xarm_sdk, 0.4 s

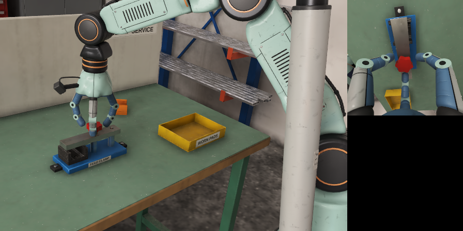R 452 279 95, 0 0 -100, 84 -54 0, 54, tips 0 -35 147, 30 17 147, -30 18 146. Base. Camera -306 719 536, 66 -63 -42, -65 -75 11
arm.set_servo_cartesian([451.5, 279.1, 94.6, -179.9, 0.1, 57.1])
arm.set_gripper_position(322)
arm.move_thumb(0.0, -35.0, 146.5)
arm.move_index(30.2, 17.1, 146.5)
arm.move_middle(-30.2, 17.8, 146.2)
base.move(0.0, 0.0, 0.0)

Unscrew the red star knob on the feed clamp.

arm.set_servo_cartesian([451.4, 279.2, 94.7, -179.9, 0.2, 7.1])
arm.set_gripper_position(254)
arm.move_thumb(0.0, -26.0, 146.5)
arm.move_index(22.7, 12.6, 146.5)
arm.move_middle(-23.7, 13.3, 146.2)
